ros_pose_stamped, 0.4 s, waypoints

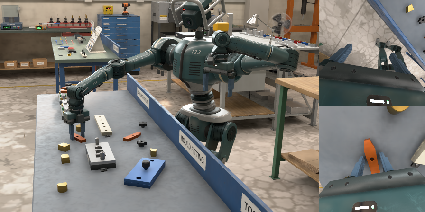R 643 -200 14, 1 1 -100, -100 9 -1, 44. L 339 359 285, 0 0 -100, 0 -100 0, 110. Base. Camera 1629 1293 666, -69 -67 -27, -70 71 2
right_pose: {position: {x: 0.6434, y: -0.1996, z: 0.0144}, orientation: {x: -0.673, y: 0.740, z: 0.002, w: 0.006}}
right_gripper: {position: 0.0440}
left_pose: {position: {x: 0.3390, y: 0.3586, z: 0.2849}, orientation: {x: 1.000, y: 0.001, z: 0.001, w: 0.000}}
left_gripper: {position: 0.1100}
base: {forward: 0.0000, left: 0.0000, turn_left: 0.000}

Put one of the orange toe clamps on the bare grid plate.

right_pose: {position: {x: 0.6436, y: -0.2000, z: 0.0153}, orientation: {x: -0.676, y: 0.737, z: 0.002, w: 0.004}}
right_gripper: {position: 0.0157}
left_pose: {position: {x: 0.3390, y: 0.3585, z: 0.2850}, orientation: {x: 1.000, y: 0.001, z: 0.001, w: 0.000}}
base: {forward: 0.0001, left: 0.0001, turn_left: 0.000}
